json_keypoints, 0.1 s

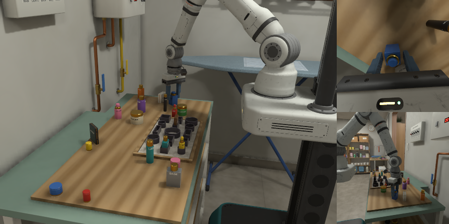R 492 -266 54, 0 0 -100, 69 73 0, 47. Base. Camera 237 1168 544, 18 -91 -37, -98 -20 2
{"arm": {"points": [492.6, -266.1, 174.4, 469.4, -290.4, 54.4, 515.6, -241.7, 54.4]}, "base": [0.0, 0.0, 0.000]}

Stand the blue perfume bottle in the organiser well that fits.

{"arm": {"points": [492.5, -265.9, 173.0, 475.2, -284.1, 53.0, 509.6, -247.8, 53.0]}, "base": [-0.1, 0.0, 0.000]}
